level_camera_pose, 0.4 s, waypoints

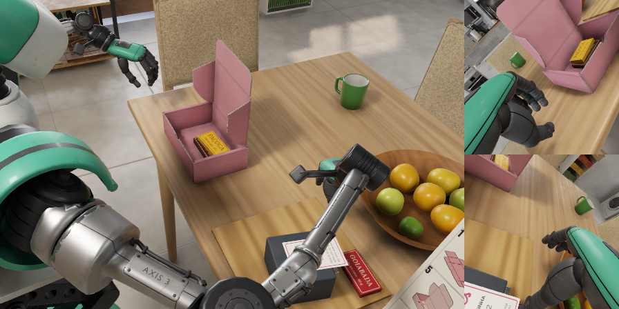R 216 688 656, 5 100 3, -6 -2 100, 96, tips 15 -12 123, 21 106 124, 4 106 126, -13 107 122, -28 104 102. L -234 724 1150, 31 95 -5, -94 31 16, 26, tips 15 -26 124, 21 -67 125, 4 -68 126, -13 -68 122, -27 -70 109. Base. Camera 1591, 2 65 76, 100 -3 0
R554672414505600503494498600096t500500500i500500500m500500500r500500500l500500500 L441681537531595495406531516026t500500500i500500500m500500500r500500500l500500500 B500500500

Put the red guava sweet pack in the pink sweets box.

R570676398506600503468499595096r500499500 Li500501500r500499500
